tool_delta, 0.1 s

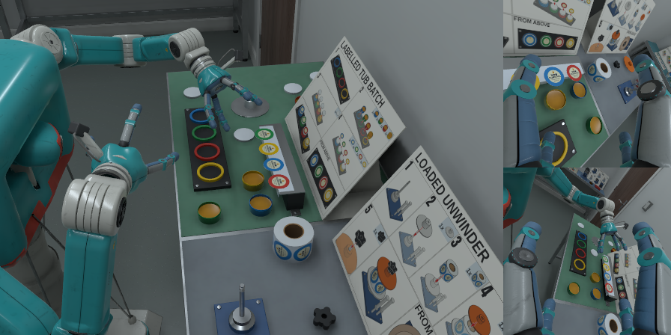R -197 544 669, 2 31 95, 98 17 -7, 126, tips 0 -73 123, 72 0 123, 0 72 123, -72 0 123. L -26 691 994, 59 50 -64, 35 -87 -35, 126, tips 0 73 123, 73 0 123, 0 -73 123, -73 0 123. Base. Camera 883, 1 66 75, 100 -2 0

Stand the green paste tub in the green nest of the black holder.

R500500500500500500500 L454503544510488503500
